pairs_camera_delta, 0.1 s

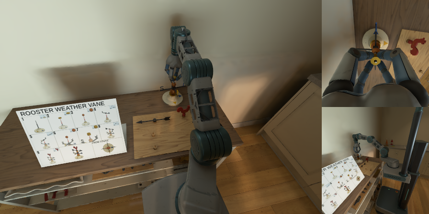R 85 -189 882, 0 67 74, -48 65 -59, 20, tips 0 -19 156, 20 0 157, 0 20 157, -19 0 156. Base. Head -13 48. Camera 722, 0 -67 -75

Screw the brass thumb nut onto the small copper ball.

position x=+0 y=+9 z=+10 rotation rx=+0.0 ry=-0.1 rz=+0.1 grip=-15 thumb thumb_x=+0 thumb_y=+12 thumb_z=-6 index index_x=-21 index_y=+0 index_z=-12 middle middle_x=+0 middle_y=-21 middle_z=-12 ring ring_x=+19 ring_y=+0 ring_z=-10 | base forward=+0 left=+0 turn_left=+0.0 | head pan=-0.1 tilt=+0.0
